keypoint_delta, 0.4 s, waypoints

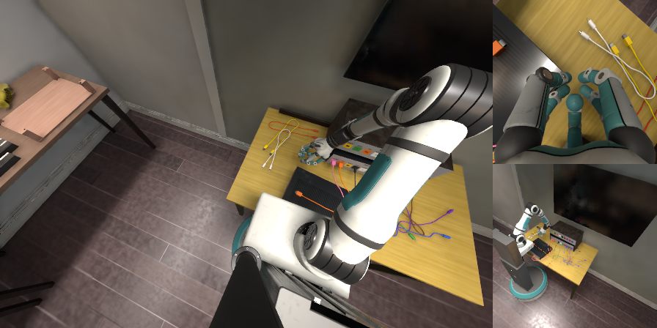R 298 754 382, -54 84 -8, 50 40 77, 23, tips 0 -22 147, 21 -7 147, 10 13 147, 12 -17 93, -16 -5 146. Base. Camera 1637, 0 91 42, 100 0 0

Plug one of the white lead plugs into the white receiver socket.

R420535570537485418498492427t500500499i500501499m500500500r500500501l500500500 B500500500
